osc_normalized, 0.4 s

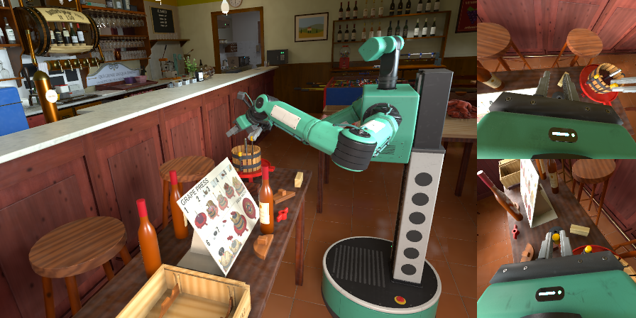R 623 174 258, 21 80 -56, 97 -25 1, 15. L 630 393 343, 79 -21 -57, -26 -97 1, 28. Base. Camera 159 1475 665, 36 -87 -35, -93 -36 -6

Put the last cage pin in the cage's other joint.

[0.188, -0.469, 0.220, -0.005, 0.007, -0.001, 1.00, 0.000, 0.000, 0.000, 0.000, 0.000, 0.000, 0.50, 0.000, 0.000, 0.000]
